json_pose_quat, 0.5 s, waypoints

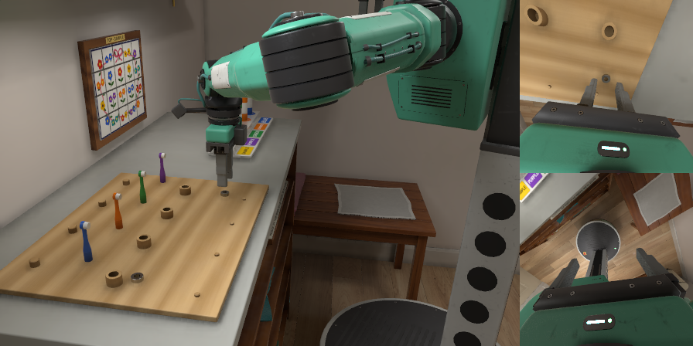R 302 -157 336, 0 0 -100, 0 -100 0, 110. L 380 431 54, 0 0 -100, 38 -93 0, 35. Base. Camera -154 1152 426, 49 -79 -38, -85 -53 2
{"right": {"position": [0.302, -0.157, 0.336], "rotation": [0.001, 1.000, 0.000, -0.001], "gripper": 0.110}, "left": {"position": [0.380, 0.431, 0.054], "rotation": [0.000, 0.981, 0.193, -0.002], "gripper": 0.035}, "base": [0.000, 0.000, 0.000]}

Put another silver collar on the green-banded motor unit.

{"right": {"position": [0.302, -0.157, 0.337], "rotation": [0.000, 1.000, 0.000, -0.001]}, "left": {"position": [0.380, 0.431, 0.025], "rotation": [0.000, 0.981, 0.193, -0.001]}}
